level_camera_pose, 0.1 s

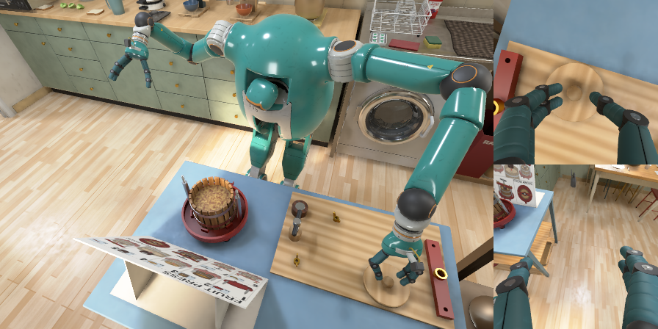R -480 517 948, -26 65 -71, -96 -16 21, 126, tips 0 -75 146, 12 74 147, -12 74 147. L 350 733 258, -3 94 -33, -100 0 9, 40, tips 0 29 145, 12 -28 146, -12 -27 147. Base. Camera 1581, -3 73 68, 100 5 0
R380629487474565429404484521126t500500500i500500500m500500500 L588683314497594467400500509040t500500500i500500500m500500500 B500500500

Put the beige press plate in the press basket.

L588688314497594466400500509036t500499500i500501500m500501500
